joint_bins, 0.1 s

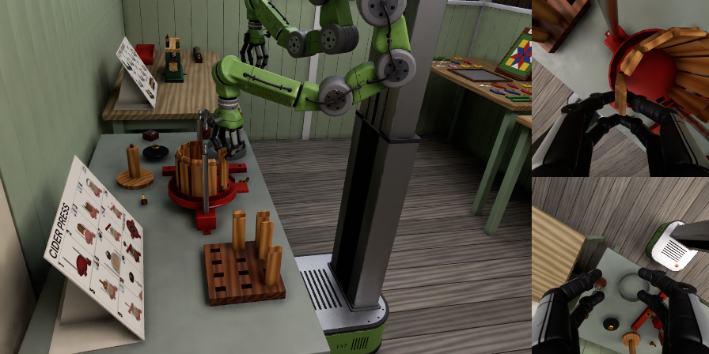R joints 62 -26 88 56 107 163 -77, 258 -531 332, 0 0 -100, -53 85 0, 50, tips 18 -33 147, 18 33 147, -18 33 146, -18 -32 146. L joints -19 -22 66 60 132 131 -74, 445 72 209, 0 0 -100, 70 -71 0, 8, tips 19 11 146, 18 -13 146, -18 -5 145, -18 5 145. Torso joints 827. Base. Camera 591 1223 765, -20 -85 -48, -98 20 6

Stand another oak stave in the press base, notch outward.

128 128 128 128 128 128 128 101 128 128 128 128 128 128 128 128 128 128 128 128 129 129 128 127 128 128 127 0 128 128 128 128 128 128 128 128 128 128 128 128 128 128 128 128
